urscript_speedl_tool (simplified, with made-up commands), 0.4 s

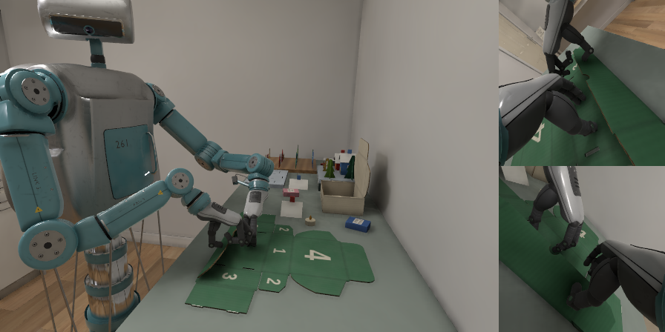R -44 377 660, 13 99 -1, 99 -13 -10, 27, tips 17 18 106, 16 77 107, 6 44 74. L 10 394 759, 1 100 -1, 13 1 99, 51, tips 15 -13 125, 21 -80 126, 4 -80 126. Base. Camera 412, 0 23 97, 100 -1 0

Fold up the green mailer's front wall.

right: speedl(in_tool([-0.061, -0.107, -0.018, -0.01, 0.09, -0.69]), a=5)
right: rq_move(184)
right: set_thumb([0.000, 0.000, 0.000])
right: set_index([0.000, 0.000, 0.000])
right: set_middle([0.000, 0.000, 0.000])
left: speedl(in_tool([0.000, 0.000, 0.000, 0.00, 0.00, 0.00]), a=5)
left: rq_move(157)
left: set_thumb([0.000, 0.000, 0.000])
left: set_index([0.000, 0.002, -0.003])
left: set_middle([0.000, -0.001, -0.004])
set_base([0.000, 0.000, 0.000])
